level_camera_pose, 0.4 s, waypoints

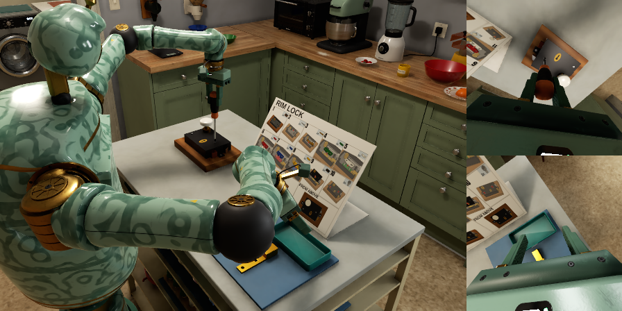R 162 624 738, 56 81 16, 26 1 -97, 70. L -64 560 1303, 0 100 -1, -83 0 56, 28. Base. Camera 797, 0 52 86, 100 0 0
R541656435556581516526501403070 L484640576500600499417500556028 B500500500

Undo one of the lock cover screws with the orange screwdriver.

L484641576500600499406499466000
